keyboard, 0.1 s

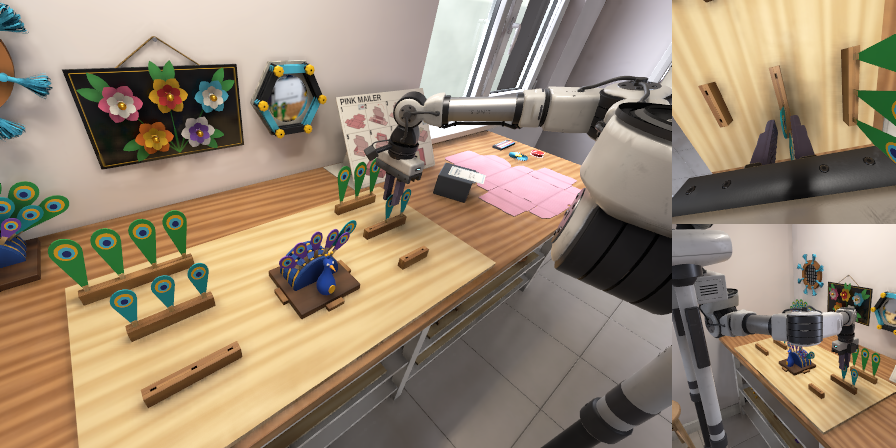R 179 410 688, 0 100 0, -59 0 80, 20. Base. Camera 527, 5 59 80, 100 -8 0

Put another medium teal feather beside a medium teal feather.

> x20
